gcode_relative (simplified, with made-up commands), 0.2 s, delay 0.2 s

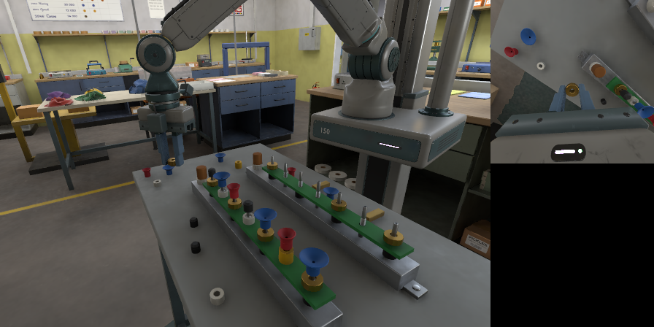R 656 -140 96, 1 0 -100, -54 84 -1, 25. Base. Camera 887 412 326, -58 -72 -40, -77 64 -4

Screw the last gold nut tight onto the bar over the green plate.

G91 G1 X-33.0 Y45.3 Z3.3 A0.0 B-0.2 C22.6 S19.3
